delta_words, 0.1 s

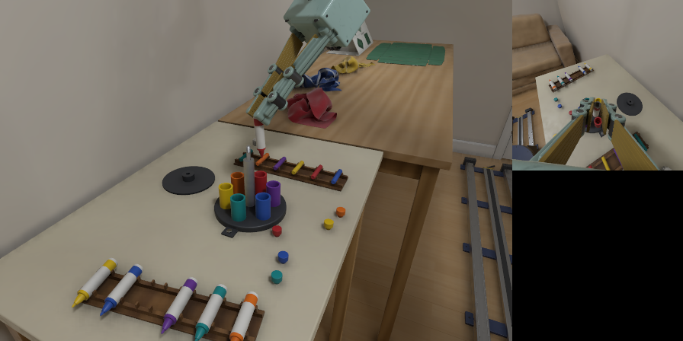R 9 213 588, -57 73 -38, -47 9 88, 16. Camera 407, -1 50 86, 100 2 0

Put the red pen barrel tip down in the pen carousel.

R right 3 down 25 away 3 tipaway 3 ccw 5 tipleft 4 close 8
